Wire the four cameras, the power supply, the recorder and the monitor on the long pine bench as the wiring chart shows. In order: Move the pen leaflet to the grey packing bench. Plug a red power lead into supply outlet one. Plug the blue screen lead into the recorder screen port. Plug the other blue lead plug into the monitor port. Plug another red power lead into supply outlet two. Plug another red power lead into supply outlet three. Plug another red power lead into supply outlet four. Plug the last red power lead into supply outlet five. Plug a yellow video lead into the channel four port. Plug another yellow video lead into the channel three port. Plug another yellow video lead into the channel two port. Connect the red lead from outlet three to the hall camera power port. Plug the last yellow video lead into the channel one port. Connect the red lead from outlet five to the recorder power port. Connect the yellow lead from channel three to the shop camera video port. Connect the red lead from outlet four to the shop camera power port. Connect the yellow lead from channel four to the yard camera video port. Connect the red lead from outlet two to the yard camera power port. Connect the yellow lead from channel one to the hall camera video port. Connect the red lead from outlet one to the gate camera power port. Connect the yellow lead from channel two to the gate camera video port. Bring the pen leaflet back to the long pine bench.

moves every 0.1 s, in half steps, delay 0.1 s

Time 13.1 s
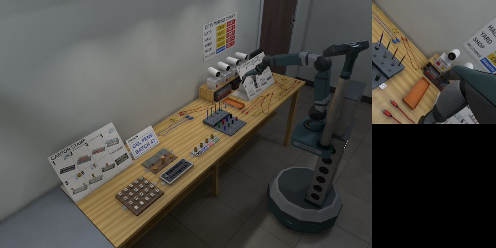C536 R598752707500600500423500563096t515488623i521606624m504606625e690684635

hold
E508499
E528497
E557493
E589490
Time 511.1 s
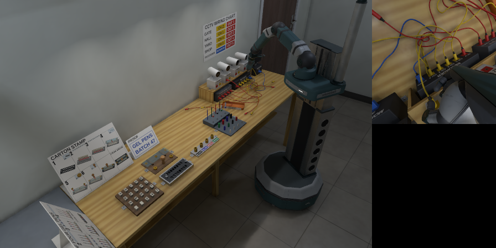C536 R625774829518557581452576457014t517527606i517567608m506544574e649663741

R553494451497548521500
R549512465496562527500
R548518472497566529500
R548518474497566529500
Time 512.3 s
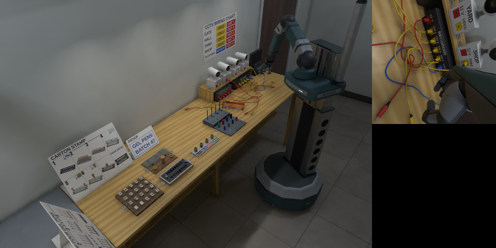C536 R656784806545587521424525559014t517527606i517567608m506544574e663651740

R545522476502564534500
R542522475502564536500
R543522477502564536500
R541522479504560534500
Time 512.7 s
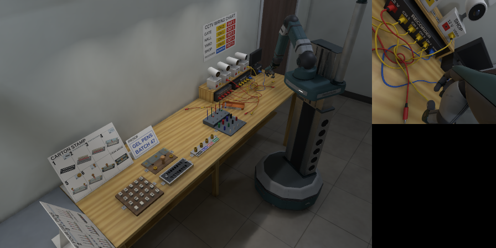C536 R664789800526597504456508589014t517527606i517567608m506544574e669652742

R537520480505552532500
R528516483504540524500
R518510489503528516500
R511506494502516510500
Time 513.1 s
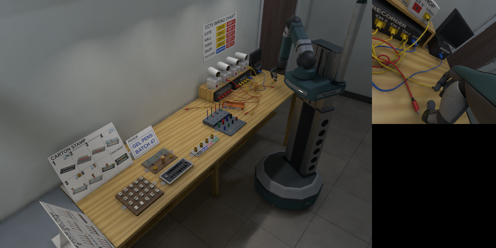C536 R670793796505600501489500599014t517527606i517567608m506544574e675655744

hold
hold
hold
R498514500
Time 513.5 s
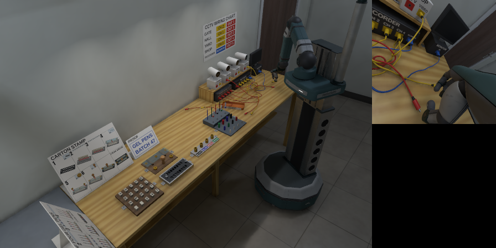C536 R671793795503600501494499600014t517527606i517567608m506544574e676656744

R496534503
R495558507500498500500
R495574507
R496566503500498500500
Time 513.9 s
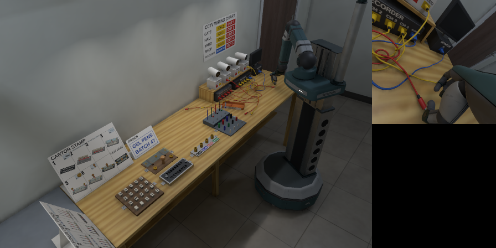C536 R670805797503600501493499600014t517527606i517567608m506544574e675667748

R498546500
R500528500
R500516500
R500508500
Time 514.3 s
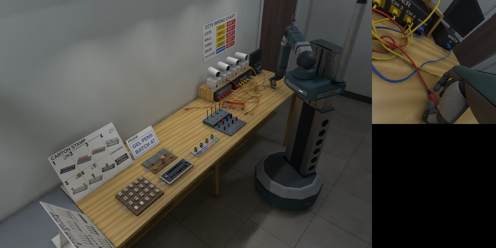C536 R670812797503600501493499600014t517527606i517567608m506544574e675673750

R500506500
R500502500
hold
Ri500501500
hold
Rt501505500i501495500
Ri501495500
